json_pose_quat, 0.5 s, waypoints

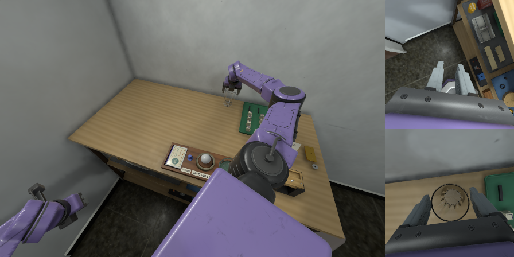R 388 -812 107, 16 -39 -90, -92 -39 0, 82. L 484 119 92, 40 -9 -91, -23 -97 0, 28. Base. Head -51 50. Camera 98 -60 654, 40 -49 -77, -78 -63 0
{"right": {"position": [0.388, -0.812, 0.107], "rotation": [0.122, 0.812, -0.541, 0.181], "gripper": 0.082}, "left": {"position": [0.484, 0.119, 0.092], "rotation": [0.023, 0.971, -0.115, 0.207], "gripper": 0.028}, "base": [0.000, 0.000, 0.000], "head": [-0.888, 0.881]}

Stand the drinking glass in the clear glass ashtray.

{"right": {"position": [0.388, -0.813, 0.107], "gripper": 0.057}, "left": {"position": [0.484, 0.119, 0.091]}, "base": [0.000, 0.000, -0.001]}
